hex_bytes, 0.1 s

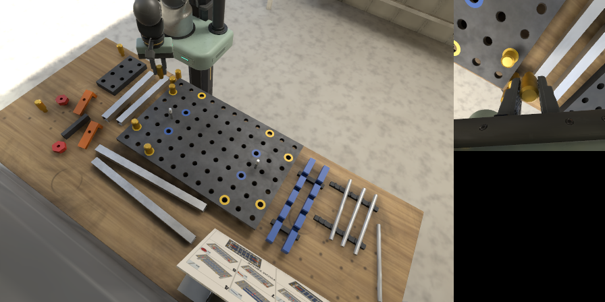R -192 674 697, -1 100 1, -99 -1 -13, 23. Base. Camera 807, 6 87 49, 100 -7 0

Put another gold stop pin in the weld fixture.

8646ED7FD8088127DAFFF800800800
